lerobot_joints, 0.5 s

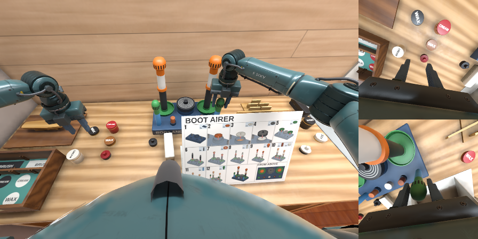R joints 74 32 -79 69 -103 87 48, 569 -217 169, 0 0 -100, -21 -98 -1, 44. L joints 87 64 -101 96 -93 77 44, 459 362 173, 0 1 -100, 20 -98 -1, 42. Torso joints 470. Base. Head -3 49. Camera 107 -5 615, 65 -4 -76, -6 -100 0
{"right_j1.pos": 74.5, "right_j2.pos": 32.1, "right_j3.pos": -79.4, "right_j4.pos": 68.9, "right_j5.pos": -102.9, "right_j6.pos": 87.0, "right_j7.pos": 47.7, "right_grip.pos": 40, "left_j1.pos": 86.9, "left_j2.pos": 64.1, "left_j3.pos": -101.2, "left_j4.pos": 96.0, "left_j5.pos": -93.3, "left_j6.pos": 76.6, "left_j7.pos": 43.9, "left_grip.pos": 38, "t1.pos": 470.3, "forward.pos": 0.0, "left.pos": 0.0, "turn_left.pos": 0.0, "pan.pos": -3.4, "tilt.pos": 49.3}

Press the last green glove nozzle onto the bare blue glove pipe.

{"right_j1.pos": 77.3, "right_j2.pos": 33.0, "right_j3.pos": -78.4, "right_j4.pos": 70.7, "right_j5.pos": -101.4, "right_j6.pos": 90.5, "right_j7.pos": 48.4, "right_grip.pos": 47, "left_j1.pos": 86.9, "left_j2.pos": 64.1, "left_j3.pos": -101.2, "left_j4.pos": 96.1, "left_j5.pos": -93.3, "left_j6.pos": 76.6, "left_j7.pos": 43.9, "left_grip.pos": 38, "t1.pos": 470.5, "forward.pos": 0.0, "left.pos": -0.2, "turn_left.pos": 0.0, "pan.pos": -3.4, "tilt.pos": 49.2}
